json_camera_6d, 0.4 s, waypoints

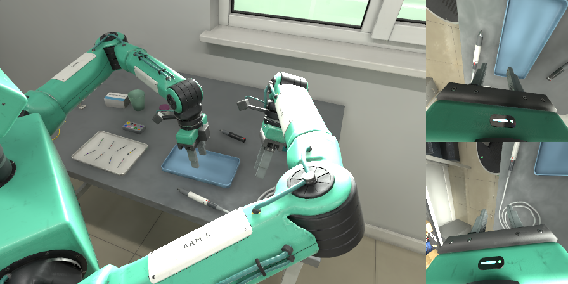R 120 69 753, -27 92 28, 7 -27 96, 46. L -42 46 872, 14 78 61, 35 -61 71, 46. Camera 718, -1 -75 -66
{"right": {"position": [0.120, 0.069, 0.753], "rotation": [-0.960, -0.281, -0.006, 0.073, -0.270, 0.960], "gripper": 0.046}, "left": {"position": [-0.042, 0.046, 0.872], "rotation": [-0.927, -0.110, 0.359, 0.348, -0.612, 0.710], "gripper": 0.046}}

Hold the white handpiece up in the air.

{"right": {"position": [0.073, 0.068, 0.795], "rotation": [-0.891, -0.426, 0.155, 0.220, -0.108, 0.969], "gripper": 0.046}, "left": {"position": [-0.053, 0.134, 0.846], "rotation": [-0.851, -0.187, 0.491, 0.501, -0.572, 0.649], "gripper": 0.046}}
